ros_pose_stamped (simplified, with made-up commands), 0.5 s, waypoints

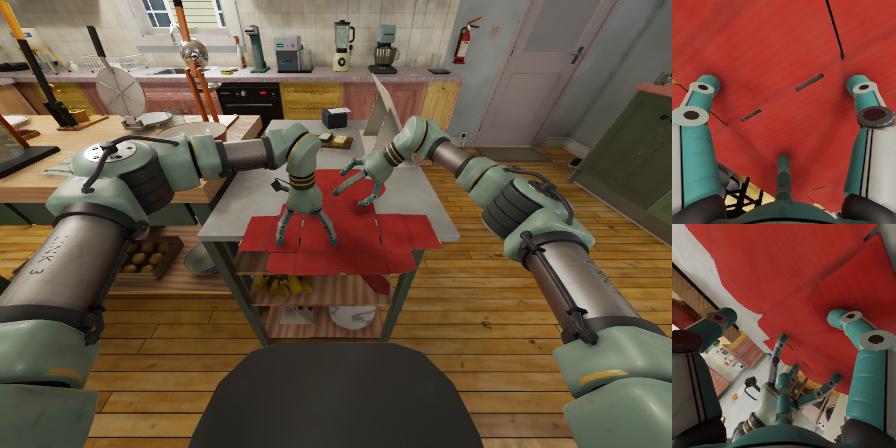R 678 -37 909, 12 69 -72, -93 -19 -33, 112, tips 0 -65 146, 53 31 147, -56 33 146. L 558 77 854, 0 0 -100, 100 -1 0, 142, tips 0 82 147, 72 -42 146, -71 -42 146. Base. Head 0 42. Camera 107 0 1284, 74 0 -67, 0 -100 0
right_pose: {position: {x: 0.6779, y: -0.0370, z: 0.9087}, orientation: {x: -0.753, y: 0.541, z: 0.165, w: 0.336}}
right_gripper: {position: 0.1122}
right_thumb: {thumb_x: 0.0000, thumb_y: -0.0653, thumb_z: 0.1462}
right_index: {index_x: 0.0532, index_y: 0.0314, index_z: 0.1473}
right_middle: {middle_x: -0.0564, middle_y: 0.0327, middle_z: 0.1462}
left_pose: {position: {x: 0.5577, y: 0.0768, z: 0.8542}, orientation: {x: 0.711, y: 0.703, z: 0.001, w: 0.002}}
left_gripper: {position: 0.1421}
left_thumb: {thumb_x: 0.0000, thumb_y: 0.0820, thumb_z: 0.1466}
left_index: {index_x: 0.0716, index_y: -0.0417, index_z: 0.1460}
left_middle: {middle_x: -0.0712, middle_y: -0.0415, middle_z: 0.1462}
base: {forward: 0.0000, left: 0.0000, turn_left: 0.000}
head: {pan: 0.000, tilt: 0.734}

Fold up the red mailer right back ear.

right_pose: {position: {x: 0.6424, y: -0.0372, z: 0.9442}, orientation: {x: -0.724, y: 0.571, z: 0.162, w: 0.351}}
right_gripper: {position: 0.1138}
right_index: {index_x: 0.0550, index_y: 0.0324, index_z: 0.1463}
right_middle: {middle_x: -0.0566, middle_y: 0.0329, middle_z: 0.1462}
left_pose: {position: {x: 0.5566, y: 0.0781, z: 0.8421}, orientation: {x: 0.712, y: 0.703, z: -0.004, w: -0.007}}
left_gripper: {position: 0.1333}
left_thumb: {thumb_x: 0.0000, thumb_y: 0.0795, thumb_z: 0.1476}
left_index: {index_x: 0.0676, index_y: -0.0397, index_z: 0.1480}
left_middle: {middle_x: -0.0702, middle_y: -0.0385, middle_z: 0.1482}
